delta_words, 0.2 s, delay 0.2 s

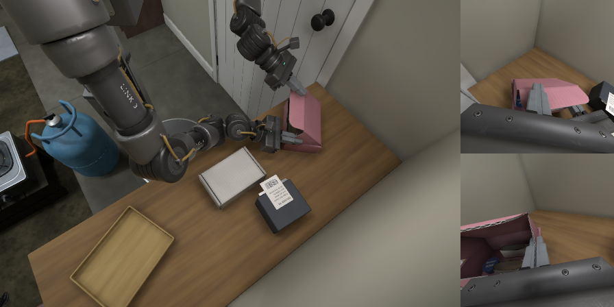R 233 687 364, 96 26 -8, -9 5 -99, 1. L 233 594 487, 76 53 -37, -44 0 -90, 0. Base. Camera 767, 2 91 42, 100 -2 0

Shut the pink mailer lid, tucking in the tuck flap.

R right 1 tipaway 0 open 13 L right 1 down 10 away 3 cw 2 B500500500
